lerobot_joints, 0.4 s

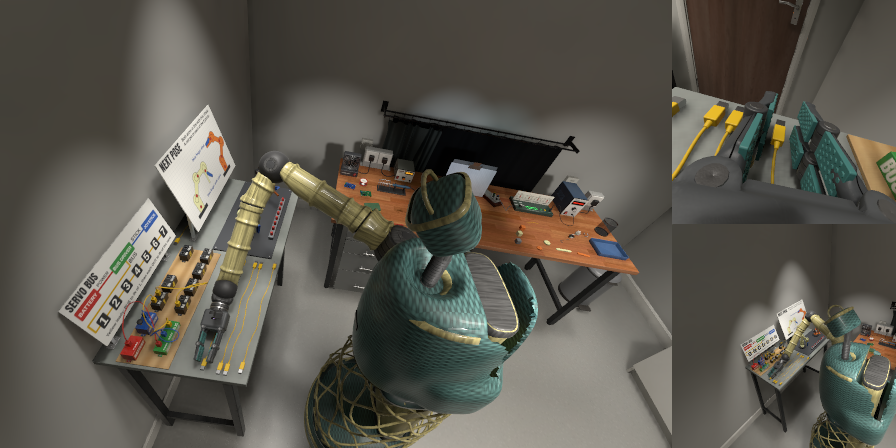R joints 107 29 36 109 68 -34 17, 676 67 26, 8 96 -26, 100 -8 -1, 27. Torso joints 662. Base. Camera 402 508 1140, -10 -71 -70, -99 0 15
{"j1.pos": 106.7, "j2.pos": 29.1, "j3.pos": 36.5, "j4.pos": 109.1, "j5.pos": 67.7, "j6.pos": -33.7, "j7.pos": 16.7, "grip.pos": 24, "t1.pos": 662.2, "forward.pos": 0.0, "left.pos": 0.0, "turn_left.pos": 0.0}

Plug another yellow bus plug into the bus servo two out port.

{"j1.pos": 106.6, "j2.pos": 29.2, "j3.pos": 36.5, "j4.pos": 109.1, "j5.pos": 67.7, "j6.pos": -33.7, "j7.pos": 16.5, "grip.pos": 0, "t1.pos": 662.2, "forward.pos": 0.0, "left.pos": 0.0, "turn_left.pos": 0.0}
